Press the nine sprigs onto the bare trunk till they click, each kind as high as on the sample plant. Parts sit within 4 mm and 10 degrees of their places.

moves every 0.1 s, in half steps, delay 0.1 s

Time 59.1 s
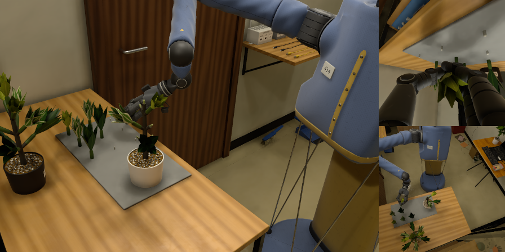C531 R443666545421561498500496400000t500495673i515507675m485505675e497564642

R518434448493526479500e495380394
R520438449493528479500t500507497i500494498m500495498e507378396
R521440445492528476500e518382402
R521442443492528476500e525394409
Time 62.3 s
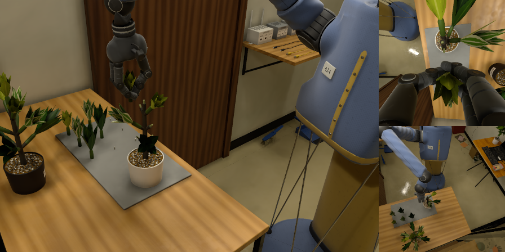C531 R461620494507599509419511442000t500495674i515506677m485504677e512507579

R492554549498464498500t500506498m500495498e484518534
R494556552498464500500t500508496i500494497m500494497e470538546
R491558553498464500500t500509496i500493497m500493497e467544552
R491562557498464500500i500492497e472540548
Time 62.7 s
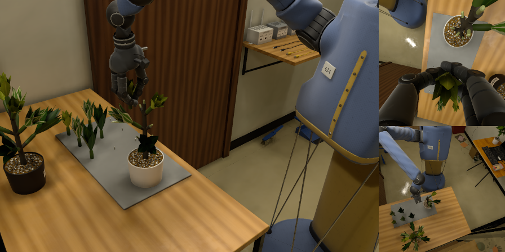C531 R459632505506599509438511422000t500495674i515506677m485504676e508513590

R491562555498464500500t500509496m500493497e469550554
R493562558498464500500m500493497e469552552
R495562558498464500500t500509496e473554552
R497558554500464500500m500492497e473558552
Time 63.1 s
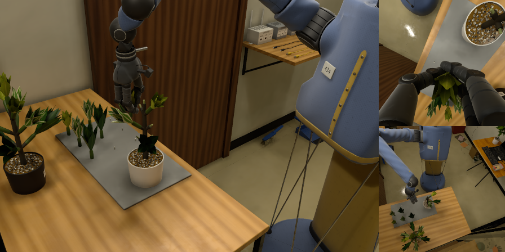C531 R456647518504599509463510408000t500496674i515506677m485504676e502522602

R496558552500464498500e479548541
R497558546500466498500t500510495i500492496e482542534
R500558538498468500500e480556539
R502554527498470500500e481552529
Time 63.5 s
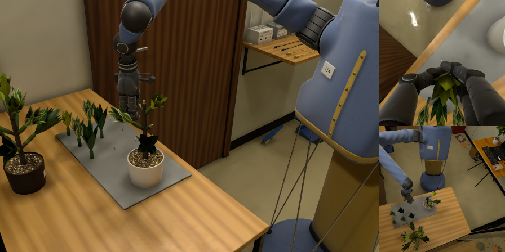C531 R455661529503599510489510401000t500496674i515506677m485504677e498533612

R501548518500476500500e486536514
R503536509500482500500t500508496i500493497m500493497e487530506
R504524503500488500500t500506498i500495498m500495498e487532508
R502512500
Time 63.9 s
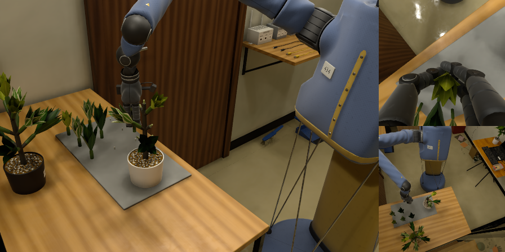C531 R455671533502600509506509401000t500496674i515506677m485504677e495540614

hold
Ri500494498
hold
Rm500494498
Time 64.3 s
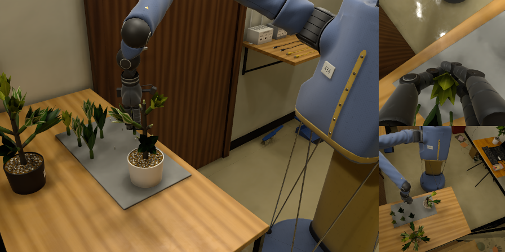C531 R455672533502600509507509401000t500496675i515506677m485504677e495540614

R502500498504500501500t500507497
R504504499506500501500
R505504497508500503500i500493497
R504504499510500504500m500493497
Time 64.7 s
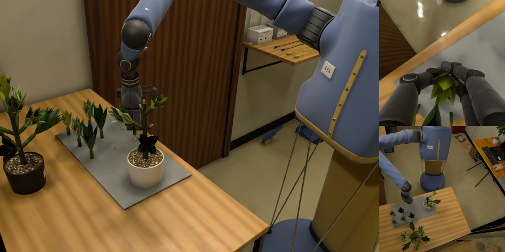C531 R455673533501599512507512401000t500496675i515506677m485504678e495540611

R504508501
R504510501504500501500
R502506500
hold
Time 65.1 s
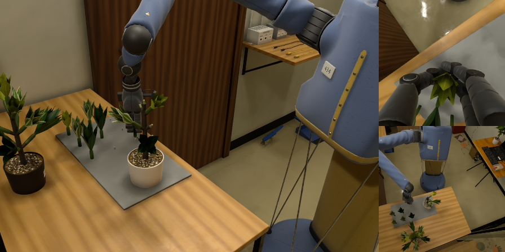C531 R455675533500599517507517402000t500496675i515506677m485504678e494541607

hold
hold
R502498500
R502502500502500500500
R502504500504500501500
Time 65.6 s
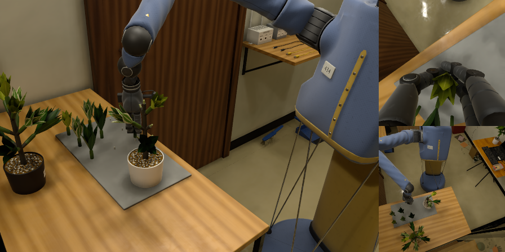C531 R455676533500599517507517402000t500496675i515506677m485504678e494541607

R502504498
R502504498
R504504499
R504504499
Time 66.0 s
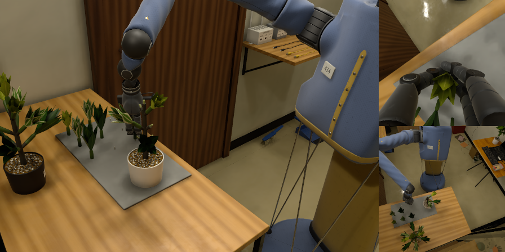C531 R455678533500598518507518402000t500496675i515506677m485504678e493542606

R502504498
R502504498
R502504500
R502502500
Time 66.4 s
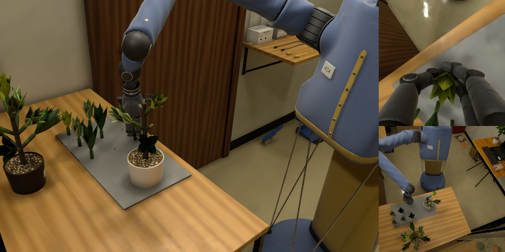C531 R455679533500598518507518402000t500496675i515506677m485504678e493543606

hold
hold
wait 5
Rt500503498i500497498m500497498
Rt500488501i500511501m500512501
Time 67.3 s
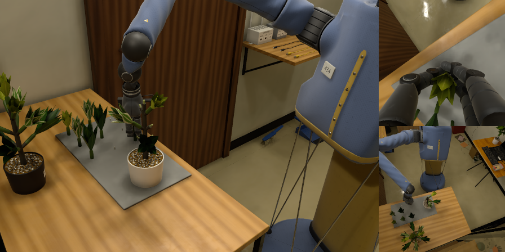C531 R455679533500598518507518402000t500495675i515506677m485504678e493543606

R502496500t500471502i500527501m500522501
Rt500466502i500525501m500528501
Ri500524500m500525500
Ri500518499m500523499
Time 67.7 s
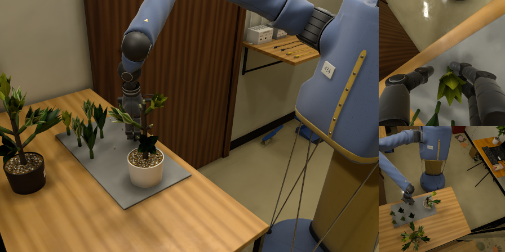C531 R455679534500598518507518402045t500464677i515531678m485530678e493543606

Ri500509500m500510500
Ri500502500m500503500
R502496498
R502494498i500498500
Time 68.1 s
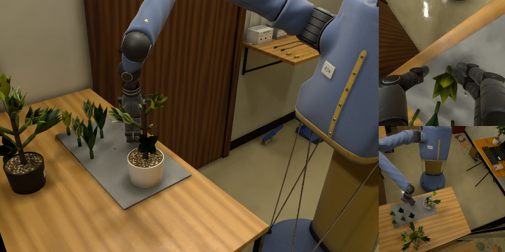C531 R455679534500598518507518402057t500460677i515540678m485540678e493543606

Rm500499500
R502494498
R502492500
hold
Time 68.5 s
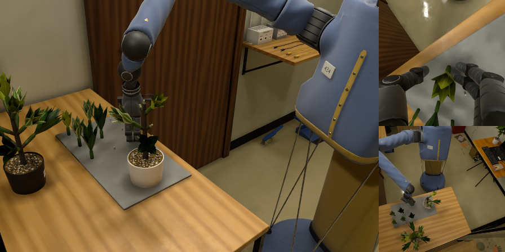C531 R454678534500598518507518402056t500460677i515539678m485539678e493542606

hold
R504496499
hold
hold
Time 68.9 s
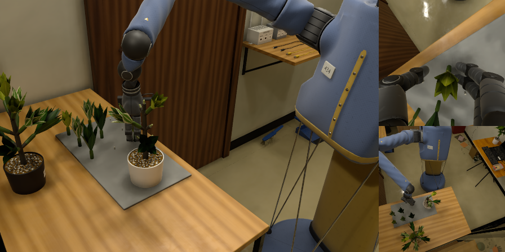C531 R455678534500598518507518402056t500460677i515539678m485539678e493542606

hold
hold
hold
hold
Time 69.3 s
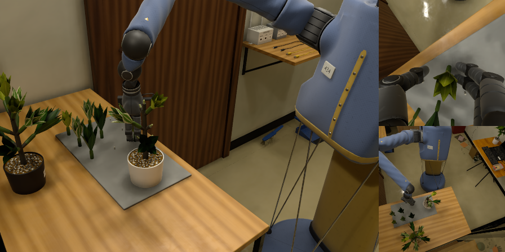C531 R455678534500598518507518402056t500460677i515539678m485539678e493542606

hold
R517494495497498506500t500509500i500492500m500492500
R530492491494494509500t500502499i500499500m500499500
R535492494491490517500t500507498i500495499m500495499
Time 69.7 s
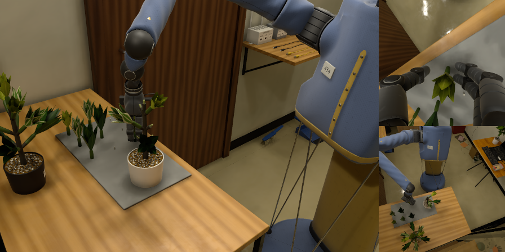C531 R458678532494599515509516402048t500465676i515535678m485535678e494541609

R533494497486486522500t500505500i500495500m500495500e510510566
R526494502482482525500t500504500i500496500m500496500e508532588
R521496507482482525500t500503501i500496501m500496501e508552603
R517496509480482525500t500499500i500500501m500500501e512562605
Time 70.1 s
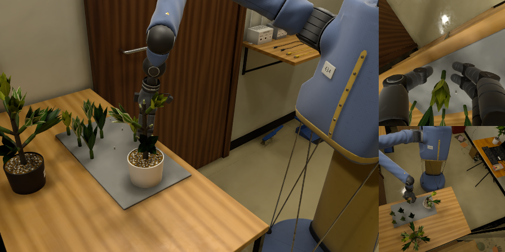C531 R463677533477597503519507402039t500469676i515531678m485531678e496546626

R513498508479482527500t500506499i500496499m500496499e518552600
R513498510479482527500t500501500i500497500m500497500
R513498510479482527500t500504499i500496499m500496499
R511500510479484527500t500499500i500499500m500499500
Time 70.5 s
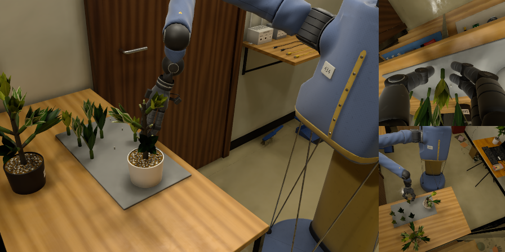C531 R465677535456588482533497406032t500473676i515527678m485527678e501556647

R509502508479484527500e536578605
R509504508479484527500t500498501e543596610
R507502507479486529500e551600609
R508500503479488531500e559590603
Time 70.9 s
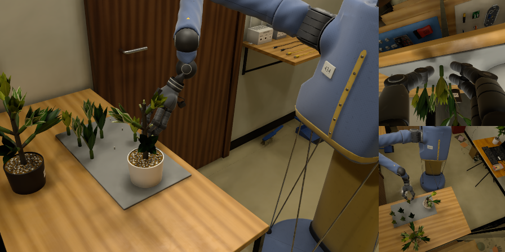C531 R465677536442574465544491411034t500471676i515527678m485527678e509573667

R510498502481490531500
R510496502485494532500
R510492502489498533500
R507488505493502529500
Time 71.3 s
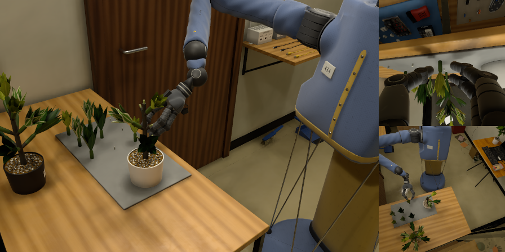C531 R467676536430557457548494413034t500471677i515527678m485527678e518588681

R507488505496504526500
R502492500499504520500
R494498497500504514500
hold
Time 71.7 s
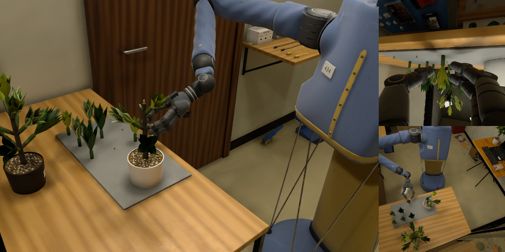C531 R466675538421546460545500411034t500471677i515527678m485527678e520596683

hold
hold
hold
hold
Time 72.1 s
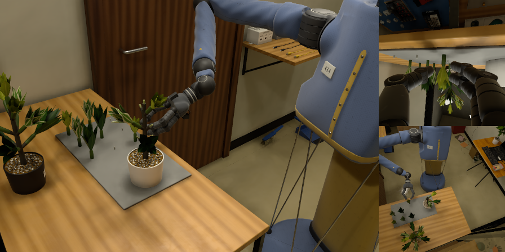C531 R466675537421545460545500411034t500471677i515527678m485527678e520597684

hold
R501498496
hold
hold
hold
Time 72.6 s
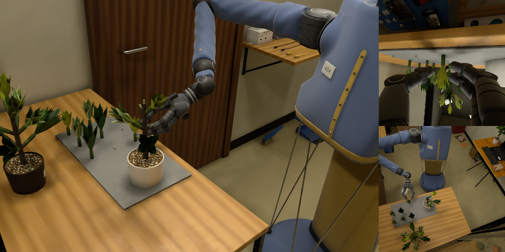C531 R466675537421545459545500411034t500471677i515527678m485527678e520597683

R495502493
R483508489
R478510486e486498486
R478510486t500504500i500497500m500497500e482494483
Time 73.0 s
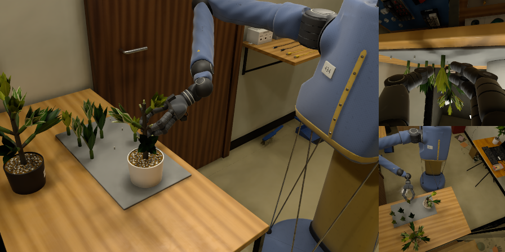C531 R462677535421545459545500411034t500471677i515527678m485527678e517597681

R478510486t500505500i500496500m500496500e486502486
R478512486t500505500e488504486
R483510489t500505500i500496500m500496500
R487504492i500496500m500496500
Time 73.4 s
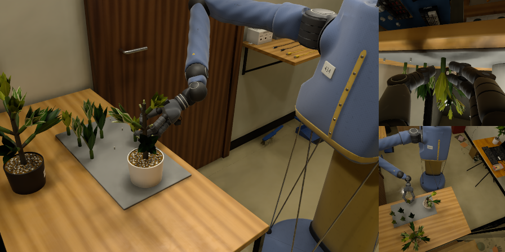C531 R457680532421545460545500411024t500477677i515523678m485523678e514597677

R497502495t500501500i500500501m500500501
R500498498t500503499i500498500m500498500
Rt500501500i500498500m500498500
R502496498t500503499
Rt500502500i500497500m500497500
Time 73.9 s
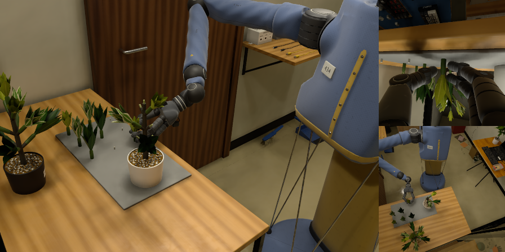C531 R456681532421545459545500411018t500480676i515520678m485520678e513597676

Rt500504500i500495500m500496500
Rt500503501m500495500
Rt500504501i500495500m500495500
Rt500504500i500501500m500495500
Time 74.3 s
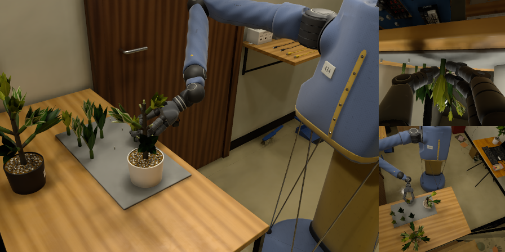C531 R456681532421545459545500411010t500484677i515516678m485516678e513597676

Rt500501500i500499500m500499500
Rt500505497i500495498m500497498
Rt500509496i500491497m500494497
Rt500511495i500490496m500492496
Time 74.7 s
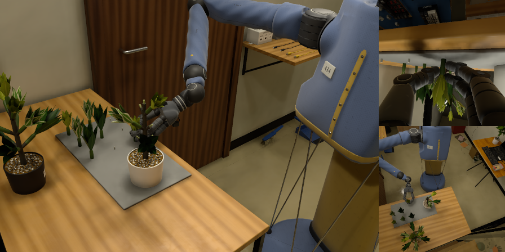C531 R456681532421545459545500411007t500486676i515516678m485514677e513597676

Rm500493497
Ri500490496
Rm500494498
hold
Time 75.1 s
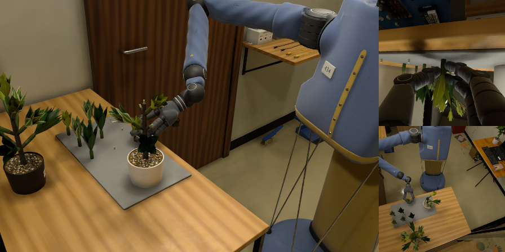C531 R456681532421545459545500411005t500487676i515515678m485513677e513597676

hold
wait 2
R502496500
R502496502
hold
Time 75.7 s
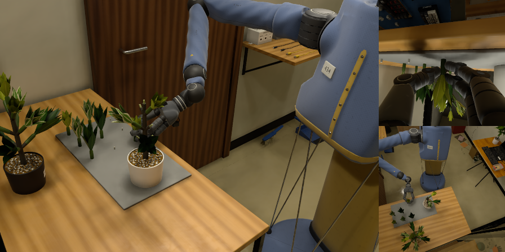C531 R456681532421545459545500411005t500487676i515516678m485513677e514597676

hold
R502488500
R502480500502500502500
R502470498
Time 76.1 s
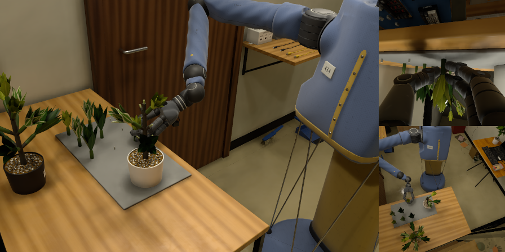C531 R456679532421545459545500411005t500487675i515516678m485512677e514597677

R502462498500500500500
R501452496497502493500
R495442495494506489500i500491497m500499500e499450496
R489444492491508480500e490444486
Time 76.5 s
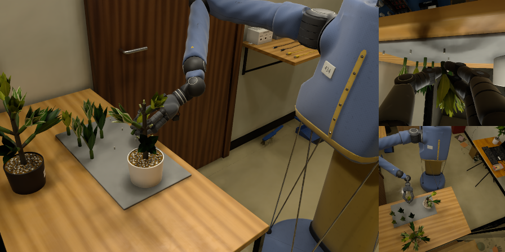C531 R456671532421546459544497410000t500489675i515514677m485509676e514590677

R485448490488510474500e489444480
R486452488487514470500e477438466
R489450482489516468500e471434453
R496450473493518468500e466424436
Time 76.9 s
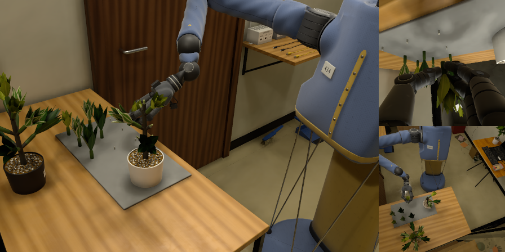C531 R453659529429558461533478408000t500489675i515513677m485510676e510577670

R501446468497522469500e462422423
R506442460501524470500e459418404
R511440457502526472500e462414395
R515438454506530475500
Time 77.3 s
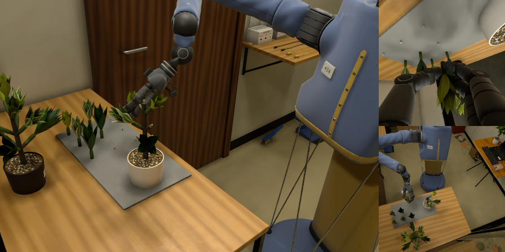C531 R453650523436571469515471405000t500489675i515513677m485510676e502559652

R518438452508530475500e477400379
R519440446507530479500e487398376
R519440446509530481500e502390373
R519444446511530483500e515386367
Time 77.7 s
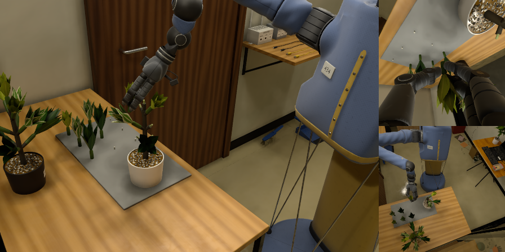C531 R456637513444582485489475404000t500489675i515513677m485510676e500536625

R517442446510532485500t500506498i500490496e523398368
R517444446510532487500e531404369
R515448446510532487500e543404367
R514450450510534487500t500505498i500491497m500500501e554412367
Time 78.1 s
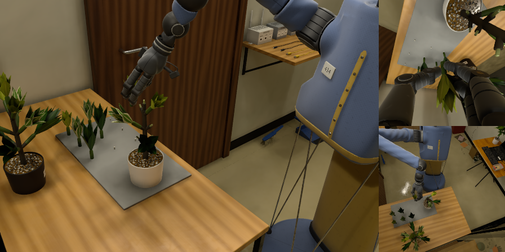C531 R460624501453588506461486409000t500489675i515513677m485510676e508513596

R514454452510534487500i500492498m500501501e557428371
R513460456508534487500t500504499i500493498e555440381
R510468461506532487500i500493497e554452389
R507474469504532488500i500492497m500499500e537476409
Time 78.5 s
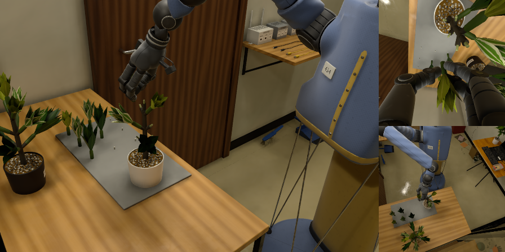C531 R462617493464591521440495420001t500488675i515513678m485511677e521498569

R506482475502532488500t500505498m500498500e520498426
R505490481500528486500e516502438
R506494487500522488500e510504453
R506494491499518492500e497512471
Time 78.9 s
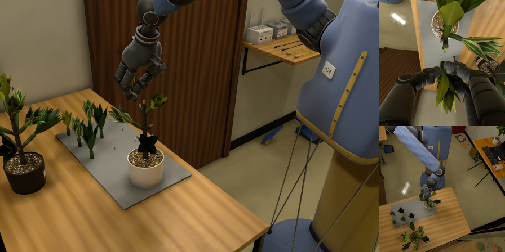C531 R463614487481594529422504437001t500488676i515513677m485510677e526496556

R505498497499514494500e491516482
hold
R502498498500502498500
hold
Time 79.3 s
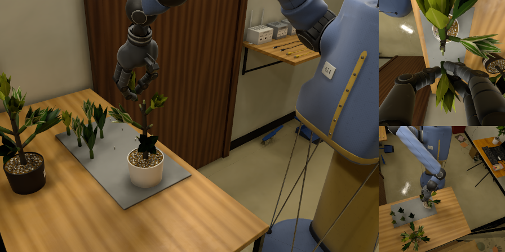C531 R464614487486595529419506442001t500488676i515513677m485510677e525498555

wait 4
R504498499
hold
hold
R502496500
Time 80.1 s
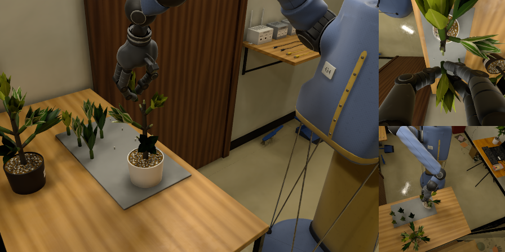C531 R464614487486595530418506443001t500488676i515513677m485510677e525498554

R499490506498502498500
R494482509497506495500
R492482509491512491500
R493488505488518486500e485508516
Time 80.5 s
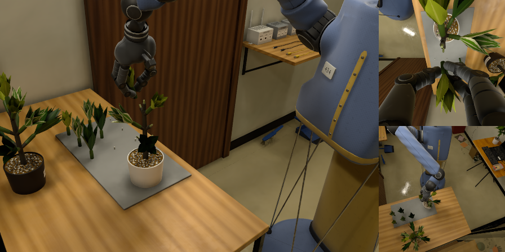C531 R462612489494596526415508448001t500488676i515513677m485510677e523498558

R495494505486520484500e490506513
R500494502486522484500
R502496502485524481500
R500498502485522481500
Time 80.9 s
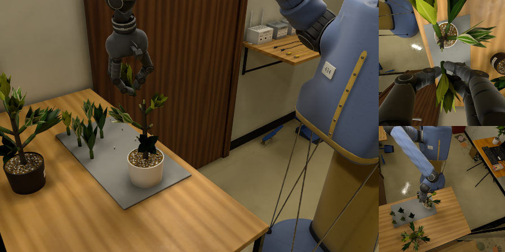C531 R462611489508598516410514460001t500488676i515513677m485510677e520501564

R502502502484520483500t500507497i500490496
R506504501486520486500t500506498i500491497
R508506499488518488500e469530540
R509504495489514490500
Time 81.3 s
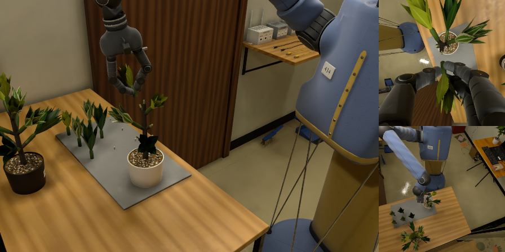C531 R462613489521598504406521472000t500488676i515513678m485510677e513507574

R507504495493510493500
R507504495495508493500
hold
hold
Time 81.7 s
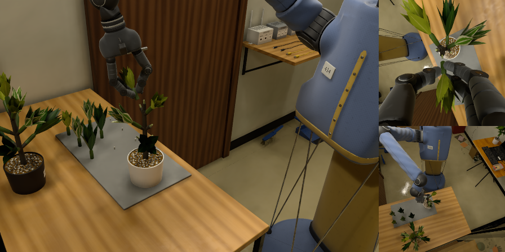C531 R463614488526597499406525476000t500488676i515513678m485510677e510510578

hold
hold
R504500499496500499500
R505504497
R505506497494502499500
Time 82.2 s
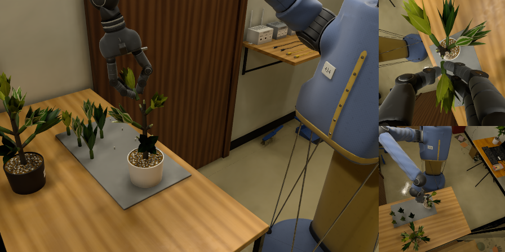C531 R463614488526597497406525476000t500488676i515513678m485510677e509511580

R507506493494502497500
R507504495
R507502495498500500500
R507502495
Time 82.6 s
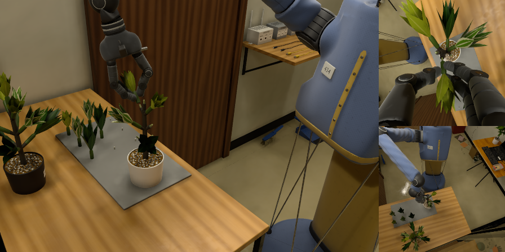C531 R464616487527596494406525476000t500488676i515513678m485510677e507514583

R507502497
R507502497
R505502495
R505502495
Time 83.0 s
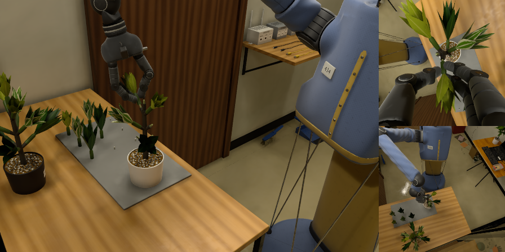C531 R465617487527596494406525476000t500488676i515513678m485510677e506515583

R507504495
R509504495
R507504495
hold
